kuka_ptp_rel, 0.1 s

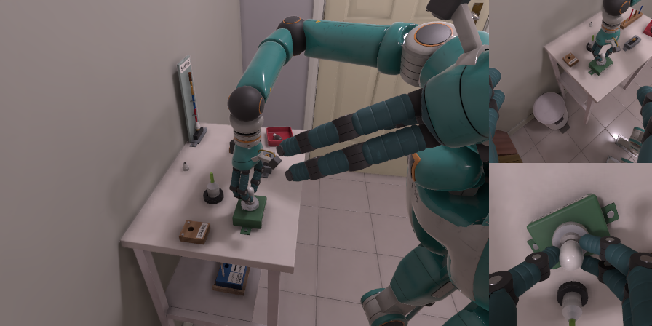R joints 85 71 -75 113 -94 79 -166, 439 -229 80, 0 0 -100, 67 74 0, 17, tips 0 -18 146, 12 17 146, -12 16 146. L joints 75 69 -5 134 -81 82 -70, 383 105 424, 43 -67 -61, -87 -48 -10, 126, tips 0 75 145, 12 -74 147, -12 -74 147. Torso joints 452. Base. Camera 518 350 584, -10 -81 -58, -99 15 -4

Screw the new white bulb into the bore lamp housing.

R: PTP_REL {A1 -0.02, A2 0.07, A3 0.01, A4 0.07, A5 -0.01, A6 0.02, A7 0.35}
R: GRIP(13.7)
R: SET_index({index_x 0.0, index_y -2.1, index_z 0.0})
R: SET_middle({middle_x 0.0, middle_y -1.5, middle_z 0.0})
